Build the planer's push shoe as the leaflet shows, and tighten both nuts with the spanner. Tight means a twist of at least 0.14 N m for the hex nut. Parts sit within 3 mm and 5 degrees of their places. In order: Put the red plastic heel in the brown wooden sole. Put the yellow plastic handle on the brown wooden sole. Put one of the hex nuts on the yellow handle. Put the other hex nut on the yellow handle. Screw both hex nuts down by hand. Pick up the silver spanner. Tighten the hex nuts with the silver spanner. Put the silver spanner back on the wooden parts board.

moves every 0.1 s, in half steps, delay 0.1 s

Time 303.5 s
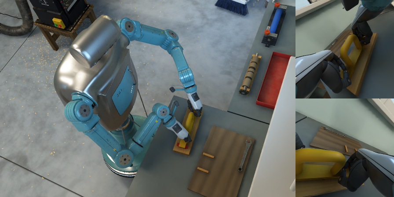C557 R491861409517598507556497417002t518534606i518558608m507544565e417828376 L504861443488598487443504582002t517466606i518443608m507457566e477819539

Rt501502499i501496498m500501498 Lt501498499i501503499m500499498
Rt500501499i500497499m500501500 Li500502499m500499499
R501500501499496501500t499500500i500499500m500500501 L500502500500496500500t500499500i500501500m500500501
R501502501500488500500i500501500 L500502500500490500500t500501500i499500500
R503502500500462500500t500498500 L499502501501462501500i500499500
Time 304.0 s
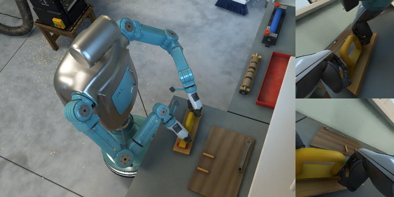C557 R491861409516598508559496420003t518534606i518558608m507544564e416828375 L504861443488598487441504580002t517467607i518442608m507456565e477819539

R501502499500434500500t500497500i500502499e476472428 L499504501501430501500t500503501i500498500
R503500497500408500500t500496501i499503500 L497502500501404499500t500503500i500497500
R501500499500392500500t500497500 L496500501500388497500t500504500i500496500
R501498499503388500500t500499500i500503500m500500502 L496498501500382497500e442552397
R501498499503392500500i500502500m500499504 L497498500501384499500t500500499i499497500m500500503
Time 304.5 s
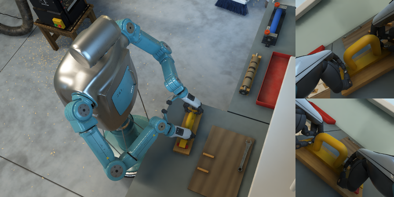C557 R491861410504599516599497490008t518530606i518562608m507544565e410816354 L504861443501598482400503507009t517471606i518438608m507456565e463833523

R504496499501426499500 L497498500501422499500t500499500m500500506
R504496499503470497500m500500505 L497500500501468499500m500500506
R501498501503494500500m500500505 L500500503501492499500m500500505
Lm500500504
Rm499500503 Lm500500502
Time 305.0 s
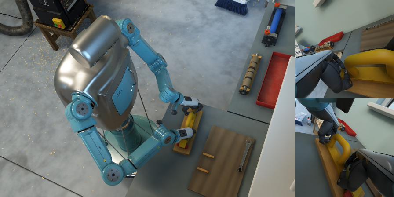C557 R491861410499598518597497523008t518530606i518563608m507543572e411809350 L504861443508598484404503472009t517470606i518436608m507457573e459835512

Rt500501500i500498500m499501502 Lt500498500i500502500m500500502
R501500499500496500500t500505500i500495500 Lt500495500i501506500
R501500499500494500500 L501500499500504500500
R501500499500502500500i501495500 L501500499500510500500i501506499
R500500500500514500500t500500501i501495500 L500500500500518500500t500503500i500506500
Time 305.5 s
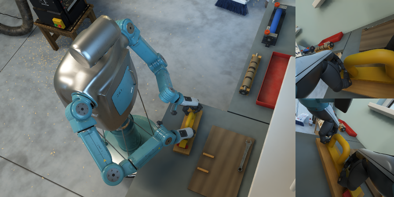C557 R491861409499598518597496524003t518534606i518559608m506544574e411809349 L504861443508598484403504475002t517466607i518441608m507457574e459835513

R499500501500530500500t500497500i500497500e494516508 L501500501500532500500t500502499i500501499
R497502500500544500500t500500499i500499499 L501500499500544500500t500499498i500502498m500500499
R497502500500554500500t500503497i500497497m500500497 L501502499500554500500t501496498i501504497m500500497e527482558
R497500500500560500500t501505497i501495496 L501500499499560501500t501495498i501505497
R497500500500566500500t501504498i501495497m500500497 L503500500499564501500m500500497
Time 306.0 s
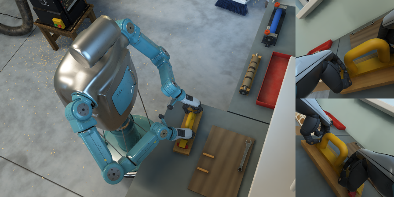C557 R491861409506598517599497483003t518534606i518558608m506544572e410816355 L504861443501598483402503517003t518467606i518443608m507457572e465832526

R500500500500568500500t500505498i501493497m500500497 L503500500500566500500m500500497
R500500503499568501500m500500497e524536558 L503502500500568500500m500500497
R500500503499566501500m500500497 L501502499499568501500m500500497
R500502503499564501500m500500497 L501502499499566501500
R499502501500562500500 L501500499499560501500i501505498m500500497
